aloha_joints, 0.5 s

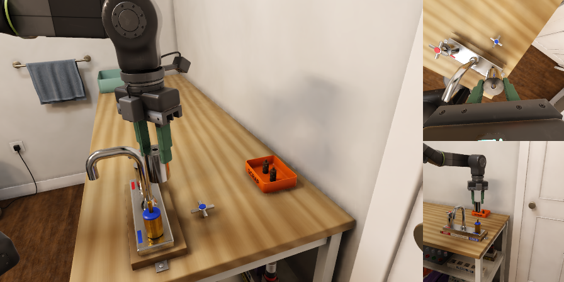R joints 55 37 58 0 86 128, 332 -509 1033, 0 0 -100, -6 -100 0, 42. Torso joints 378. Camera 22 -834 1262, 76 49 -44, 52 -85 -5
[0.967, 0.638, 1.007, 0.002, 1.492, 2.232, 0.38, 0.378]

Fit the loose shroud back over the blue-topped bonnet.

[1.003, 0.613, 1.122, 0.000, 1.405, 2.196, 0.34, 0.378]
